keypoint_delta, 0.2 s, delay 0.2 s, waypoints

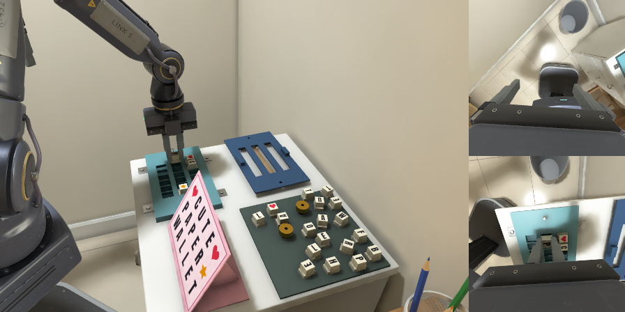R -145 461 660, 0 100 -1, 96 0 30, 17. L -532 268 793, 0 100 0, 89 0 -46, 110. Base. Camera 1226, 0 58 82, 100 1 0

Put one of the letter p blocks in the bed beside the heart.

R500510499504501501495501499 L501500500 B500500500
